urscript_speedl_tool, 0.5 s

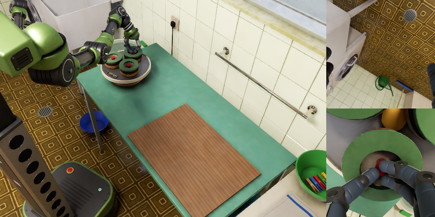R -179 1011 1418, 0 100 1, -96 0 27, 1, tips 0 -11 146, 12 7 144, -12 7 145. L -907 1027 1632, -11 88 47, -55 34 -76, 126, tips 0 75 145, 12 -74 147, -12 -74 147. Base. Camera 1981, 0 73 68, 100 0 0

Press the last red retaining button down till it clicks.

speedl(in_tool([-0.001, -0.001, 0.001, 0.00, -0.06, 0.00]), a=5) # right
rq_move(247) # right
set_thumb([0.000, 0.004, -0.004]) # right
set_index([0.000, -0.001, -0.002]) # right
set_middle([0.000, -0.003, -0.003]) # right
speedl(in_tool([0.000, 0.000, 0.000, 0.00, 0.00, 0.00]), a=5) # left
rq_move(0) # left
set_thumb([0.000, 0.000, 0.000]) # left
set_index([0.000, 0.000, 0.000]) # left
set_middle([0.000, 0.000, 0.000]) # left
set_base([0.000, 0.000, 0.000])
